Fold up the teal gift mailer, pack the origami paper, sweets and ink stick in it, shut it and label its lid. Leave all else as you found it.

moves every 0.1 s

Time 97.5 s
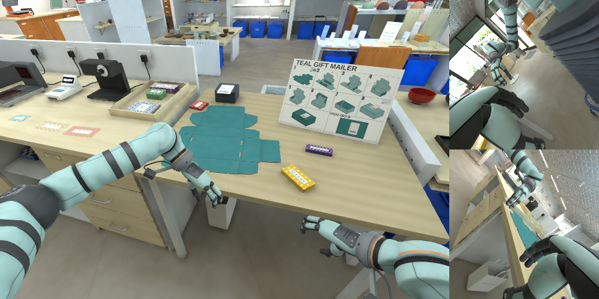C540 R545622313482594529439466572044t513511604i517568605m504568605e611608229 L483620340515598491415517550044t513489604i518432605m504432605e408580306 E514531

R448493514492480499500e493477563
R455493510493481496500e491472559
R464493506494484495500e490472550
R474494504495489494500e491475538
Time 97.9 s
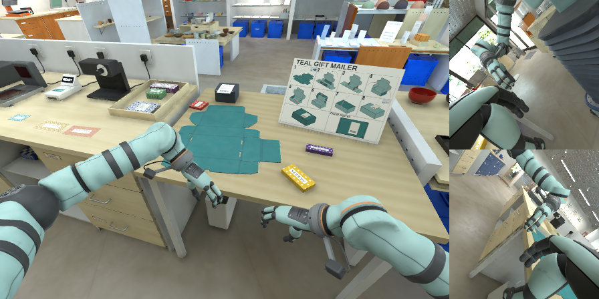C540 R525620317481597513420477555044t513511604i517568605m504568605e607597254 L483620339515598491415518550044t513489604i518432605m504432605e408580306 E514531

R484495502497493495500e493480526 L500498499
R493497500499496498500e496489513
R498498499
hold
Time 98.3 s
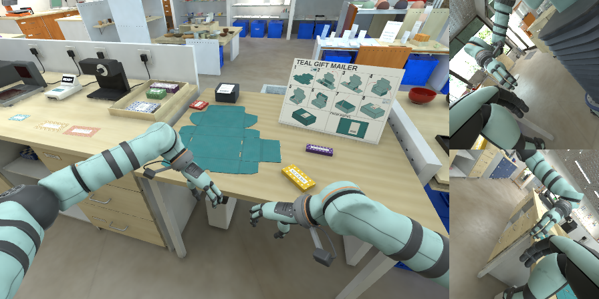C540 R521619318485598509415483550044t513511604i517568605m504568605e606592261 L483620340515598491415518550044t513489604i518432605m504432605e408580306 E514531

hold
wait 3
R501499499
hold
hold
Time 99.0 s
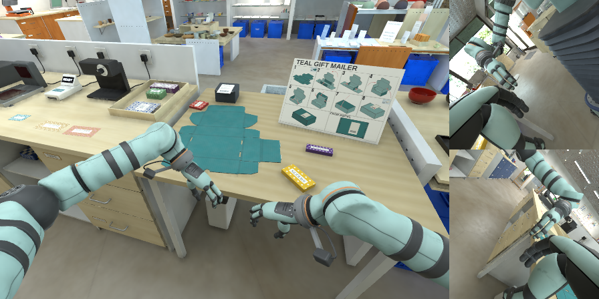C540 R521619318485598509415482550044t513511604i517568605m504568605e606592261 L483620340515598491415518550044t513489604i518432605m504432605e408580306 E514531

hold
E487512
E466532
E447549
E445551
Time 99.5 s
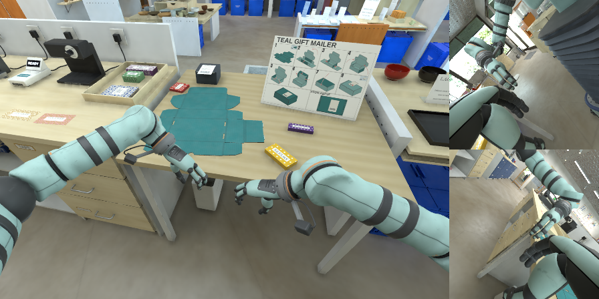C546 R511617321484598507410482540044t513511604i517568605m504568605e601589273 L471618338516598493410518540044t513489604i518432605m504432605e400578296 E508538

E462535
hold
hold
hold
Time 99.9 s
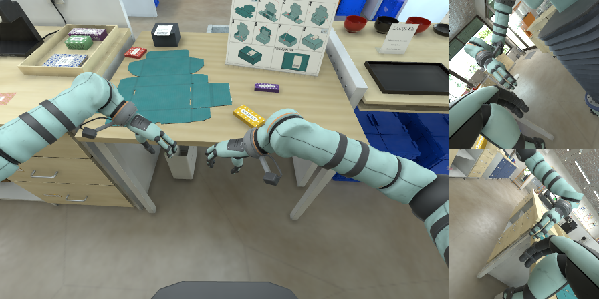C553 R499615323483598505406482528044t513511604i517568605m504568605e595587287 L457615335517598495406518528044t513489604i518432605m504432605e392575283 E500545

hold
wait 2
B501500501
B505499503
B513497507
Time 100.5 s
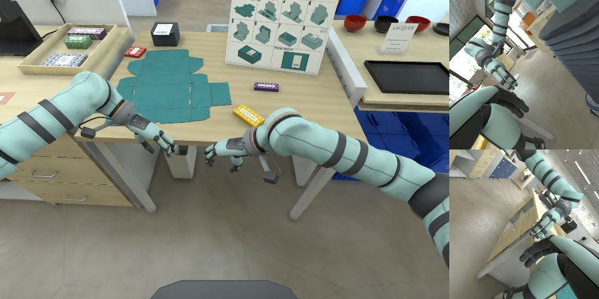C553 R498615323483598505406482528044t513511604i517568605m504568605e595587288 L457615335517598495405518527044t513489604i518432605m504432605e392575284 E500545

B522496512
B530495517
R501500502 B538494522
B545493525
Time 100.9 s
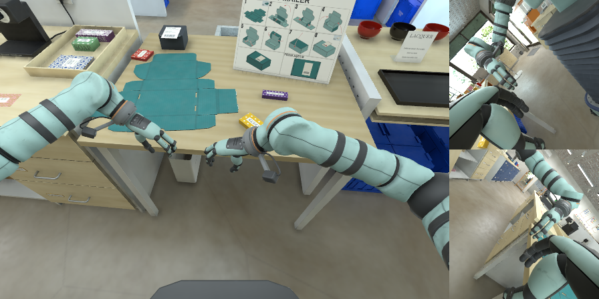C553 R498615324483598505406482528044t513511604i517568605m504568605e594587289 L457615335517598495405518527044t513489604i518432605m504432605e392575285 E500545

B550492528
B555491531
B558491533
B560491535
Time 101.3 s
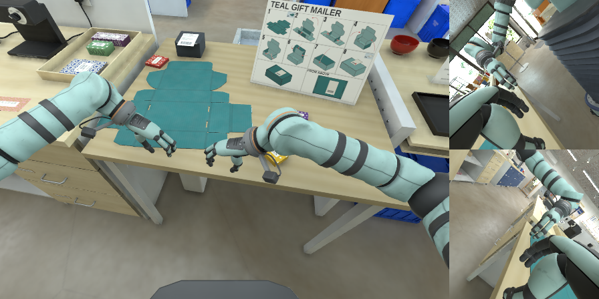C553 R498615323483598505406482528044t513511604i517568605m504568605e594587288 L457615335517598495405518527044t513489604i518432605m504432605e392575284 E500545

B562491535
B562491535
B560491534
B557491532
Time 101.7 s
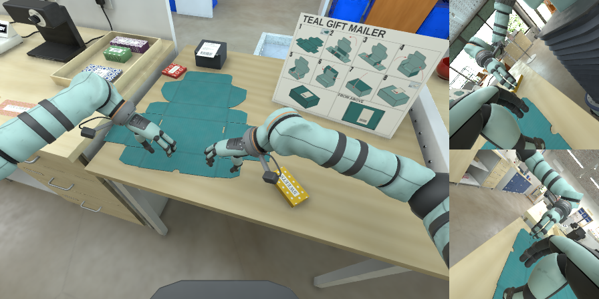C554 R498615323483598505406482528044t513511604i517568605m504568605e594587287 L457615334517598495405518527044t513489604i518432605m504432605e392575283 E500545

B553492530
B548492527
B541493524
B534495520
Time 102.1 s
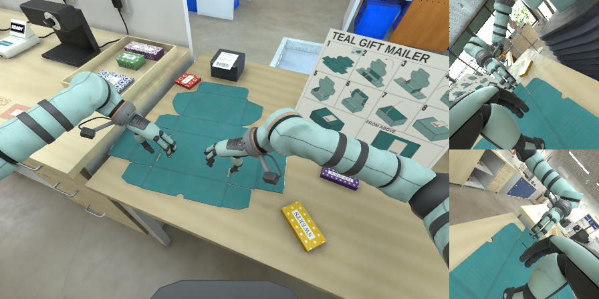C554 R498615322483598505406482528044t513511604i517568605m504568605e595587286 L457615334517598495405518527044t513489604i518432605m504432605e391575282 E500545

B527496515
B518497510
B509498505
hold
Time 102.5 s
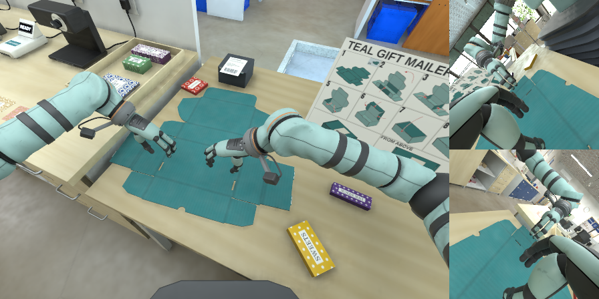C554 R499615322483598505406483528044t513511604i517568605m504568605e595587286 L457615333517598494405518527044t513489604i518432605m504432605e391575281 E500545

hold
hold
hold
hold
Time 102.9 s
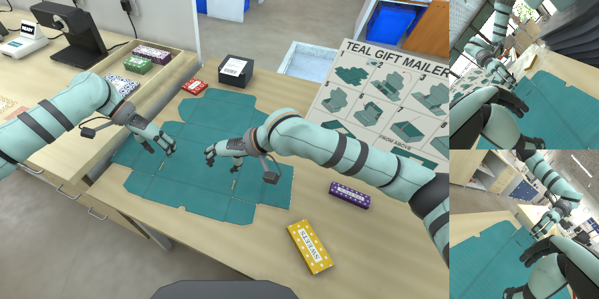C553 R498615323483598505406482528044t513511604i517568605m504568605e595587288 L457615335517598495405518527044t513489604i518432605m504432605e392575284 E500545

R501509502 L501508499
R502518504 L501517496
R503521504 L501522495
R503523505 L500523496
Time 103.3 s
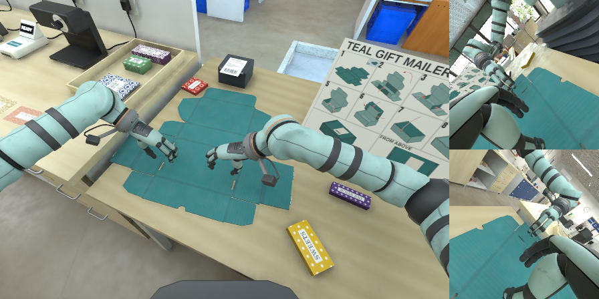C554 R499622324483598505405483528044t513511604i517568605m504568605e594590286 L457622334517598495405518527044t513489604i518432605m504432605e393579282 E500545

R502524505500500500500 L500524497
R502523503 L501523498
R501520501 L501519499
R500515499 L501513499
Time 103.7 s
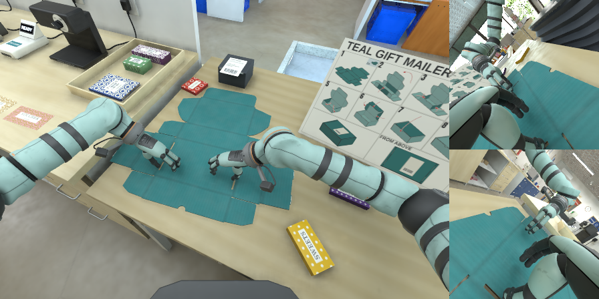C554 R500633326483598505405483528044t513511604i517568605m504568605e593595283 L457633333517598494406518527044t513489604i518432605m504432605e395585281 E500545

R501507499 L500506498
hold
hold
hold
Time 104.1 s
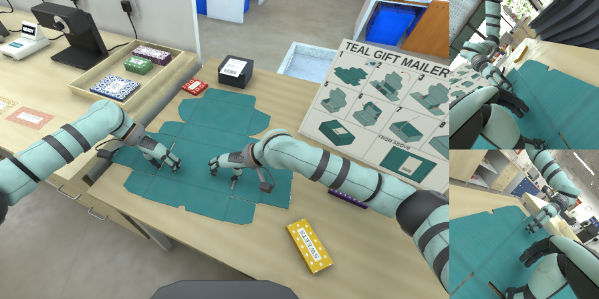C553 R500634327484599505405483527043t512512604i517568605m504568605e592595284 L457633334516599495405517527044t512489604i518432605m504432605e395585282 E500545

R502504500 L502505498
R505504499500498501500t501498501 L505504496500498499500
R509503499500496501500t501496501 L509504493500497499500t502500501
R513503498500495501500 L513504489499495498500t503497501
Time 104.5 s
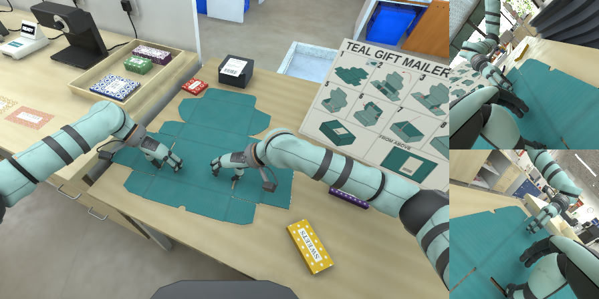C553 R502634327484599504405483525037t514518604i517568605m504568605e594594284 L459633333515599497405515525050t509495604i518432605m504432605e395585281 E500545

R518503497500494501500t500490501 L517504486499494498500t505493501
R522502497500493500500t499488501 L520502485499493498500t505492500
R524502497500493500500t499486501 L523502483499492498500t506491500
R524502496500492501500t499486501 L523502483499492498500t506491500
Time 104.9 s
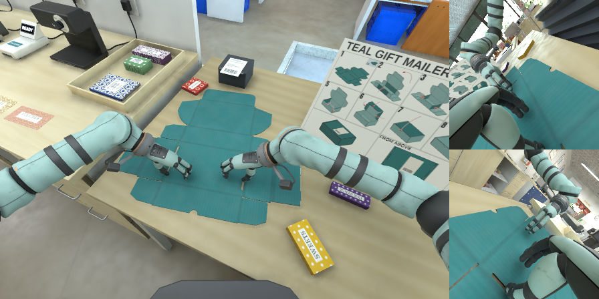C553 R510634326483599503403483515039t514516604i517568605m504568605e600592281 L467634327516599498402516515047t510492604i518432605m504432605e393587277 E500545

R522503496500492501500t499486501 L523502483499492498500
R521503497500492500500t500486500 L522502484499492498500t505493500
R519504498500493500500t500486500 L520502486499493499500t505493500
R516504498499495500500 L517502489499495499500
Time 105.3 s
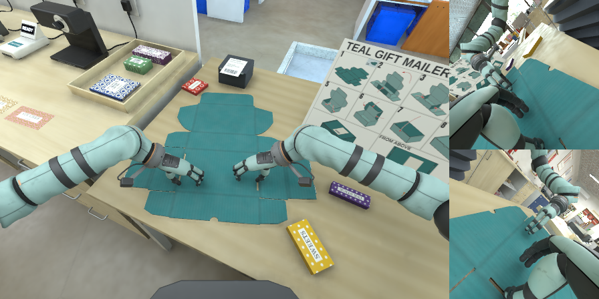C553 R518633325483599501402483504044t512512605i517568605m504568605e605590279 L475634321516599500401516503043t512488604i518432605m504432605e393589276 E500545

R513504498499496500500 L512502492500497498500
R509502499 L508500494500498499500
R505492499 L505489497499499499500t504497501
R504482502500499501500t501490499 L500477503
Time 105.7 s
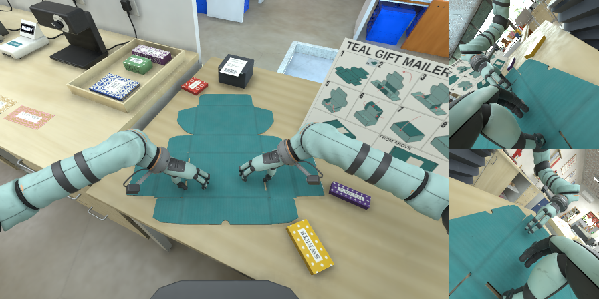C554 R522632324484599500401484500051t512504605i517568605m504568605e606588278 L479632318517599500401517500039t516484604i518432605m504432605e392589275 E500545

R511479515500499503500t500501500 L490477520500500497500t499503500
R518483527500500504500t500508500 L481485536500500496500t497504500
R521488534500500505500t500509500 L478490542500500495500t496504499
R522492534500500505500t500507500 L478492542500500495500t497503500
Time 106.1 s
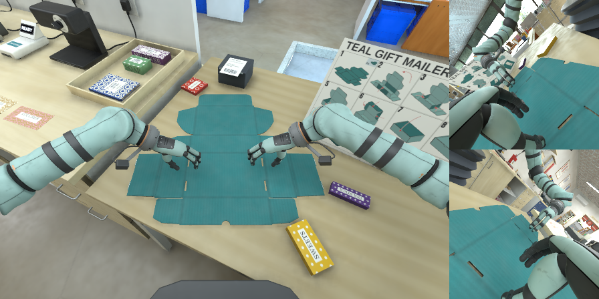C554 R528625335478598500402478500048t513507605i517568605m504568605e606585281 L472625332522597499403522500042t514487605i518432605m504432605e393586279 E500545

R518494528500500503500 L482494535
R513495519500500502500 L487495524501499498500
R507496509 L493496511
L498498502
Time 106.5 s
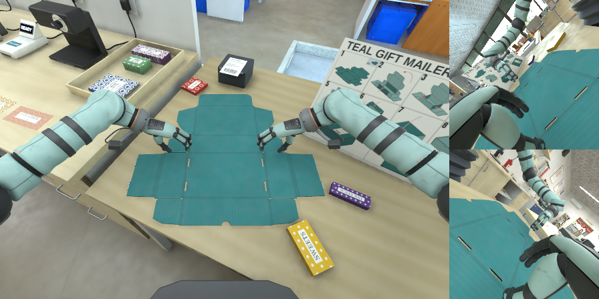C554 R534623344474596499404474499045t513511605i517568605m504568605e603584283 L466623343526596500404526500044t513489605i518432605m504432605e397585282 E500545

hold
hold
hold
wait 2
R499499499 L501499499
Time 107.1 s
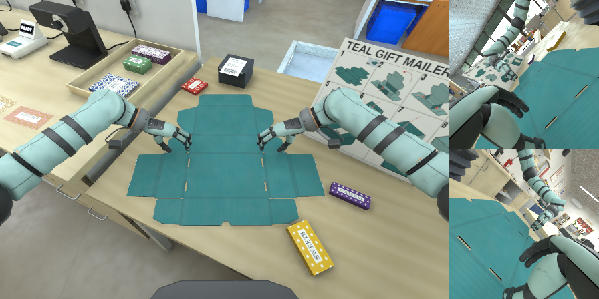C554 R534623344474597500403474500045t513511605i517568605m504568605e603584283 L466623344526597500403526500044t513489605i518432605m504432605e397584282 E500545

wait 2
L500498499
hold
Li500499500m500501500
Lt500505500i499494501m500508498
Lt500513501i497486501m501524483
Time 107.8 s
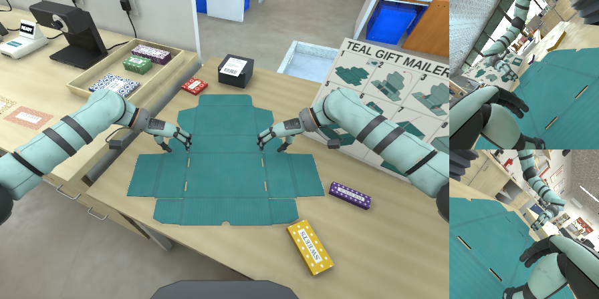C554 R534624344474597500403474500045t513511605i517568605m504568605e603584283 L466623344526597500403526500045t513490605i518431605m504434605e397585283 E500545

Lt500519499i496482499m501529466
Lt500517498i496485497m501521465
Li498491498m500509476
Li499496499m501503490
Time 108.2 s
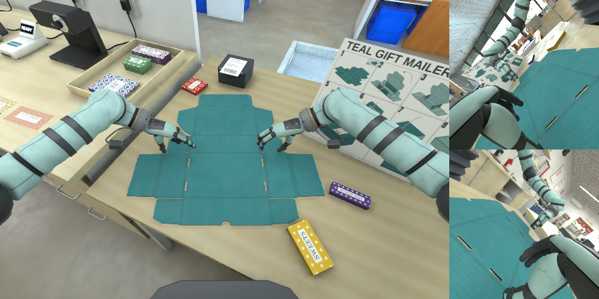C554 R534624344474597500403474500045t513511605i517568605m504568605e603584283 L466623344526597500403526500059t513509604i513412604m505463569e397585283 E500545

Lm501501494
hold
Ri500501501m500499500
Rt500495500i499506501m500490496 Lm500500499
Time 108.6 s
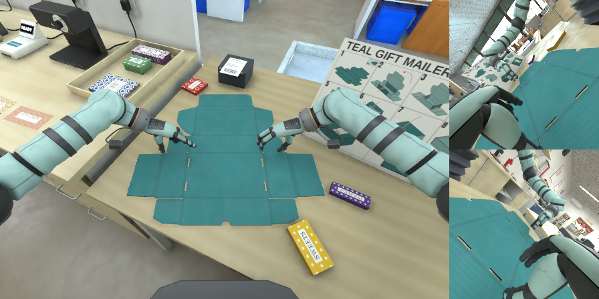C554 R534624344474597500403474500045t513511605i517569606m504568605e603584283 L466623344526597500403526500060t513510603i513411604m506464563e397585283 E500545

Rt500488501i498511501m500475482
Rt500485500i496517499m501471466
Rt500484498i496516497m502479463
Rt500489498m502491477
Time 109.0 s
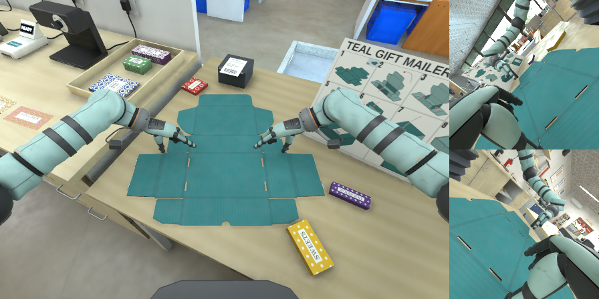C554 R534624344474597500403474500055t513495605i514587605m505537570e603584283 L466623344526597500403526500061t513510603i513411604m505464563e397585283 E500545

hold
Rm500500495
Ri500503499
R501498500t500506501i500497500 L500499500t500498501i499502501
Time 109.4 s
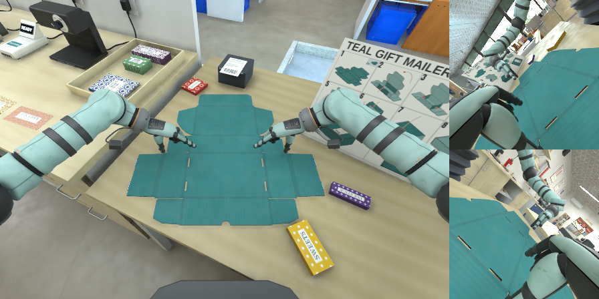C554 R534624344474597500403474500059t513490603i513586605m505537563e603584283 L466623344526597500403526499060t513510603i513411604m505464563e397585283 E500545

R503499503t500510499i500492496 L497500503t500492501i499508501
R506501506500500501500t500513494i500488491 L494500506500500499500t500490498i499511497
R507501508500500502500t500513488i500491489 L493501508500500498500t500488494i500512492
R507501508t500511488i500491488 L494501508500500498500i500512487
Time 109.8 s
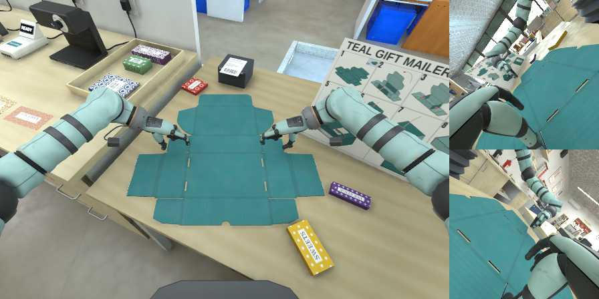C554 R537624347472596499404472500036t513506597i513573597m505537562e602584284 L464624347528596500404528500040t512498602i513425600m505464563e398585284 E500545

R507501508501500501500t500505496i500500499 L494501508i501509489
R507500508501500502500t500504500i500494499m500500499 L493501508500500499500t497501492i500503494
R507501508t500502498i500498498m500499500 L493501508i500502498
R507501508500500501500t500502499i501496498m500500499 L493500508501500498500t499501487
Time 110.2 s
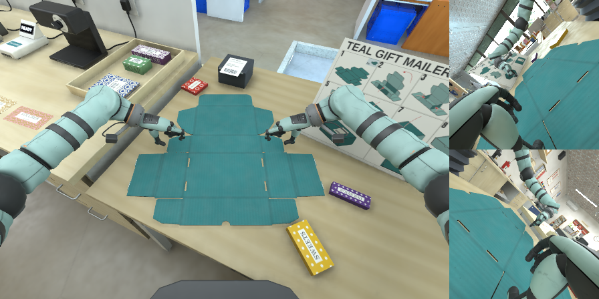C554 R540625351470595500405470499028t513511593i513567593m505536562e599584286 L461625351530595500405530500033t513493597i513432592m505464563e401585286 E500545

R507501507500500501500t500506499i501494498m500500497 L493501508t499499493
R507501507500501501500t500498499i500501499m500500501 L494502507500499499500t500497495
R506503507500501501500t500501498i500498498m500500501 L494503506500499499500t500498499i500501499
R505505506501500501500t500498498i499503499m500500502 L495505506500500499500t501495500i501505499m500500498
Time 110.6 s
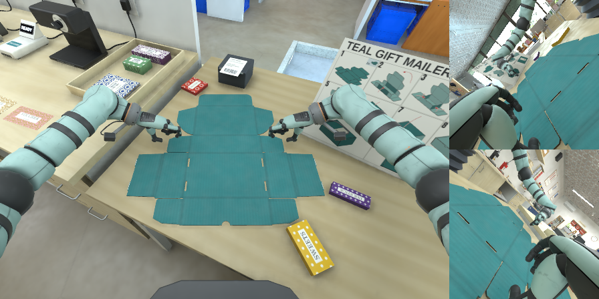C554 R543627355468595499405468500026t513512592i513565592m505536562e597584288 L458627355532595500405532499030t513491592i513433591m505464563e403585287 E500545

R504507504 L496507504t500500499i500501500m500500499
R503509502500500500500 L498509502t500496499i500503500m500500499
R501510500i500501500 L499509500t500500499i500497501m500500501
R500509499 L500508499t500500499
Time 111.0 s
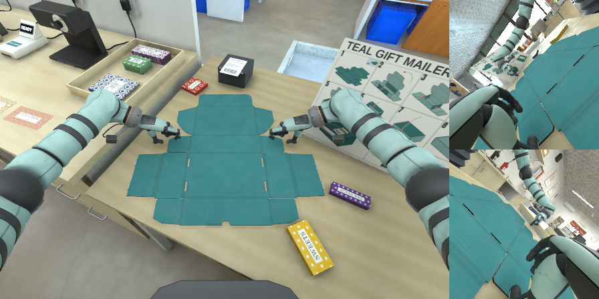C554 R544632356468595499405468500028t513512591i513567592m505537562e593585289 L457632356532595500405532499026t513488591i513435591m505464562e406586288 E500545

R500504499 L500505498
R500500499
hold
L500498499
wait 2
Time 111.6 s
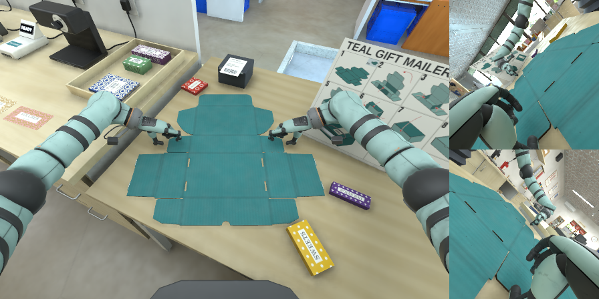C554 R544633356468595500405468500028t513511591i513567592m505537562e593586289 L457633356532595500405532499028t513489590i513433592m505464562e407587288 E500545

R500497498
L500497499
hold
hold
hold
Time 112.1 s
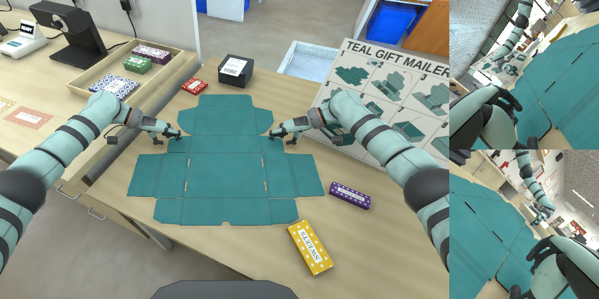C554 R544633356468595500405468500028t513511591i513567592m505537562e593586289 L457633356532595500405532499028t513489590i513433592m505464562e407587289 E500545

R500503498 L500503498
R500508498 L500508498
R500508499 L501508498
R501506499 L501506498
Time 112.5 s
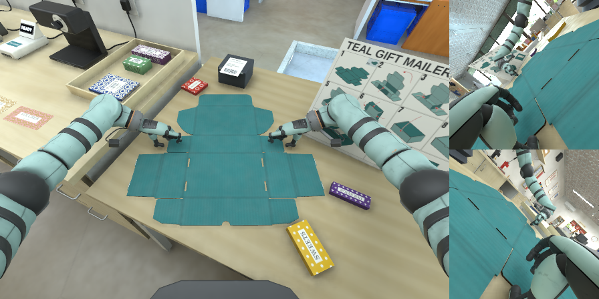C554 R544636356468595500405468500028t513511591i513567592m505537562e591587289 L457636356532595500405532499028t513489590i513433592m505464562e408588289 E500545

hold
R500501498t499499500 L500501499
hold
hold
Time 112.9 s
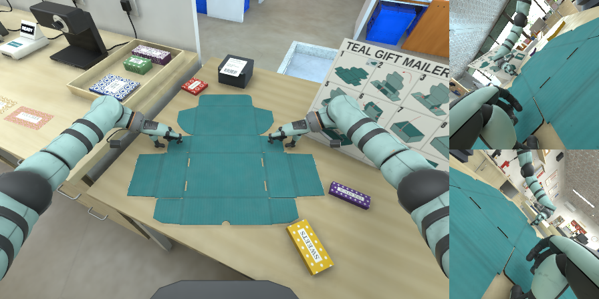C553 R544637357468595500405468500027t512512590i513567592m505537562e591587290 L457636356532595500405532500028t513488590i513433592m505464562e409588289 E500545

Rt500498500
R499501499t501498500 L501500499
R495501499 L505500499t500502501
R492501499500500501500t501498500 L508500499
R491501499 L509501499
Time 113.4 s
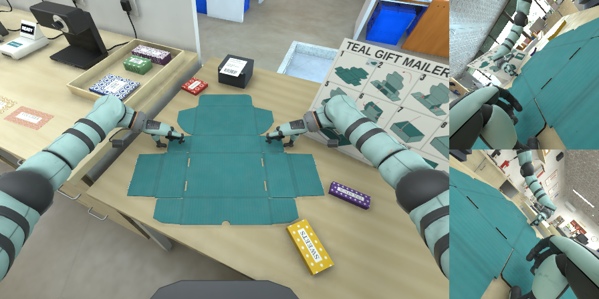C553 R542636357468595500405468500029t512511590i513567592m505537562e590588290 L459636357532595500405532499029t513490591i513433592m505464563e410588290 E500545

R493501499 L508501499
R495501499t501499500
Rt501501500 Lt500498500
R496500498 L504500499t499498499
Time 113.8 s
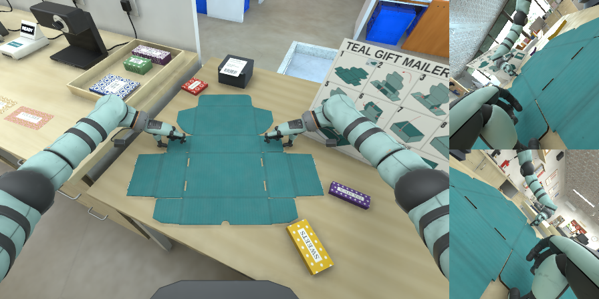C553 R541636357468595500405468500031t513508591i513567592m505537562e590588291 L460636357531595500405531499031t513492591i513433592m505464563e410588290 E500545

R496498498 L504498499500500498500t499497499
R497494499500500505500t501503499 L503494498500500495500
R497490498500500508500t501504499 L503489498500500492500t499496499
R496486497500500509500t500505498 L504485498500500491500t500495499
